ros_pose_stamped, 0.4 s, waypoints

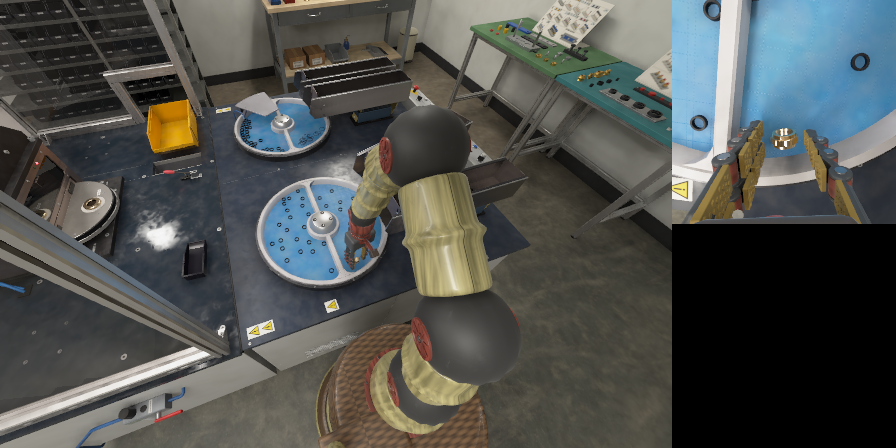R 455 -62 31, 0 0 -100, 20 -98 0, 45. Base. Camera 45 167 902, 55 -19 -81, -33 -94 0
pose: {position: {x: 0.4553, y: -0.0620, z: 0.0310}, orientation: {x: 0.995, y: 0.103, z: -0.002, w: 0.001}}
gripper: {position: 0.0452}
base: {forward: 0.0000, left: 0.0000, turn_left: 0.000}

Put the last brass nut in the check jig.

pose: {position: {x: 0.4557, y: -0.0621, z: 0.0309}, orientation: {x: 0.995, y: 0.103, z: -0.002, w: 0.001}}
gripper: {position: 0.0239}
base: {forward: -0.0001, left: 0.0001, turn_left: 0.000}
